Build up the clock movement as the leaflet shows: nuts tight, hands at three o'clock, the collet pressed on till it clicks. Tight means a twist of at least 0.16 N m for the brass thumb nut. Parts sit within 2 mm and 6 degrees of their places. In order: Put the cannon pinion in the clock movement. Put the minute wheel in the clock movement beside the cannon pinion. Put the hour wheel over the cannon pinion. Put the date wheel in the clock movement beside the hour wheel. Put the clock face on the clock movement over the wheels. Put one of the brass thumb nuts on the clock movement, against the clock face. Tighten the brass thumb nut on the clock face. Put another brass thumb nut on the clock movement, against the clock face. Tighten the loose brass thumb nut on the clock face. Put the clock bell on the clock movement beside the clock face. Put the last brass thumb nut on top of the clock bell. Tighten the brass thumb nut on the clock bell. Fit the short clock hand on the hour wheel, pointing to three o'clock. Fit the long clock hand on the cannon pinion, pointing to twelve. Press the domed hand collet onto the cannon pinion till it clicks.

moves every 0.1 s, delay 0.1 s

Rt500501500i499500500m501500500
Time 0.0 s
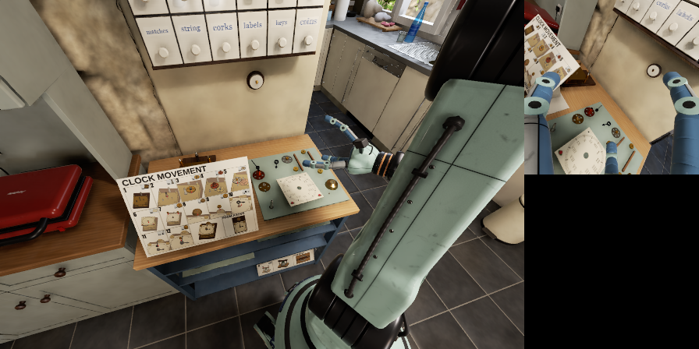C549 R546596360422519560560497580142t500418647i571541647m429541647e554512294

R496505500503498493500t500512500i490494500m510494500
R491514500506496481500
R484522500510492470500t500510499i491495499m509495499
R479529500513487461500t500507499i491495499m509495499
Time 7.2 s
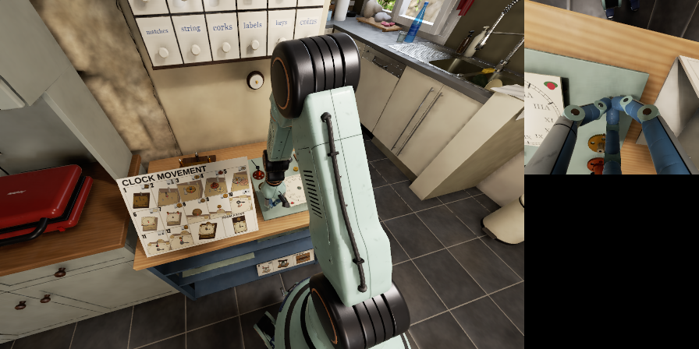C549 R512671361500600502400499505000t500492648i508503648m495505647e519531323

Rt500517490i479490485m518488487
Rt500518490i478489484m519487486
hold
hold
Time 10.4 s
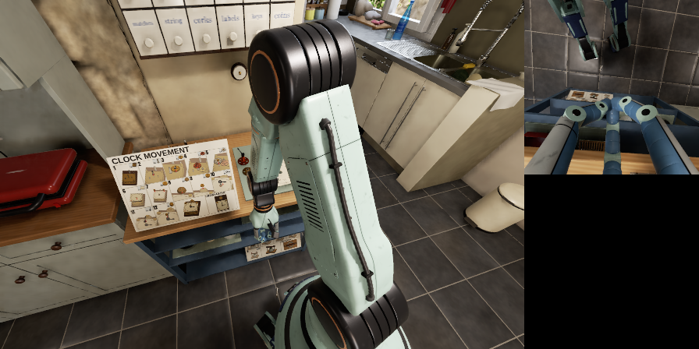C549 R504671321505597476401509514000t500494647i507502647m497504646e511526313

R498542483494501500500
R500548491496501500500
R501550493496500500500
R501550494497500500500
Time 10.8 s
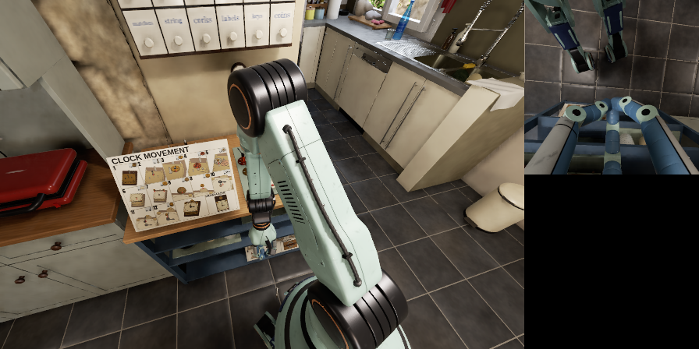C549 R504691314506595469401511513000t500494647i507502647m497504646e501545328

R501551494497500500500
R501550495497500500500
R501551495497500500500
R501550495498500500500
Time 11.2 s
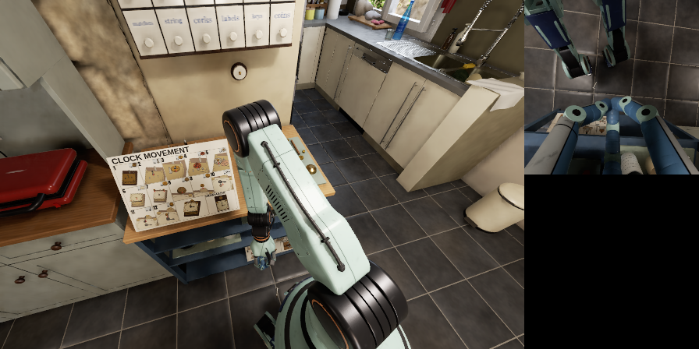C549 R504714312507593463402512513000t500494647i507502647m497504646e495569339

R501549495498500499500
R501542496498500499500
R500534497498500500500
R500519499
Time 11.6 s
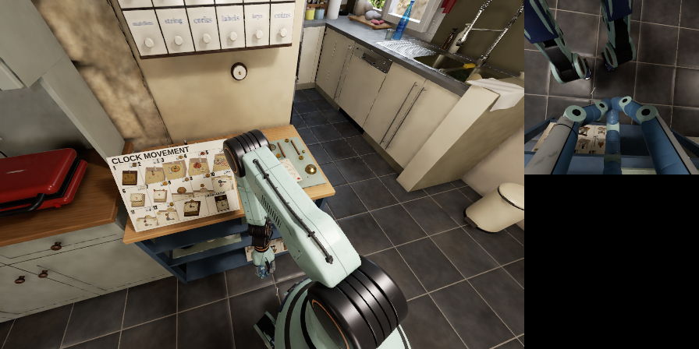C549 R505733309508591460402514512000t500494647i507502647m497504646e492589343

hold
hold
hold
hold
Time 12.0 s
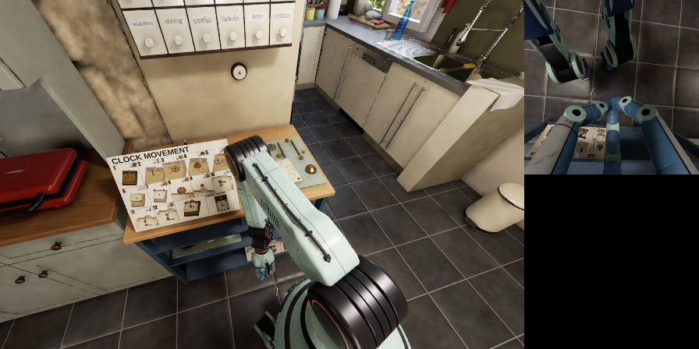C549 R505734309508591460402514512000t500494647i507502647m497504646e492591343

hold
R500502499
R501506499e501506499
R501512498e502512497
R501516498e502517496
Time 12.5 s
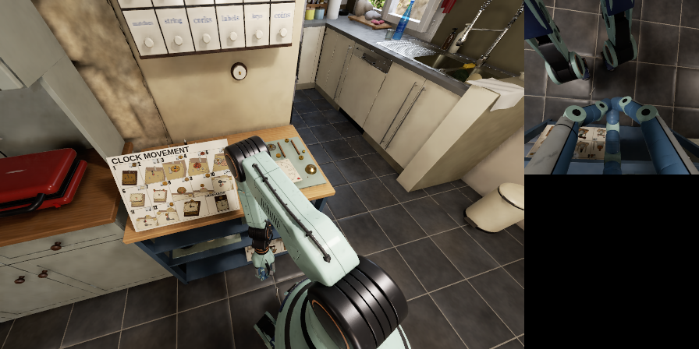C549 R505735309508591460402514512000t500494647i507502647m497504646e493592342

R501520499500500500500e502520496
R500524501e502524497
R499523501e501522497
R499518501e501518497
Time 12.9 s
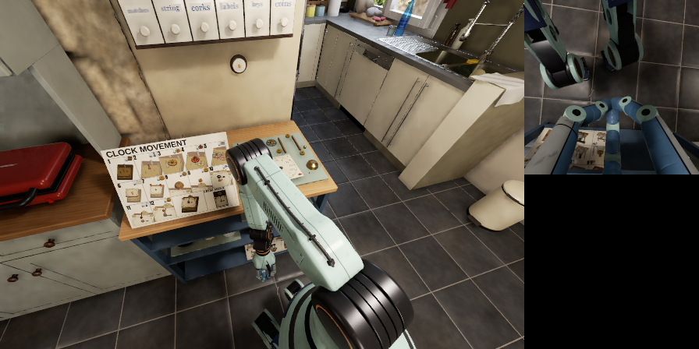C549 R506736308508591460402514512000t500494647i507502647m497504646e493593341

R499518501e502518498
R499519500e501519498
R499520500e500521498
R500520501e501520499
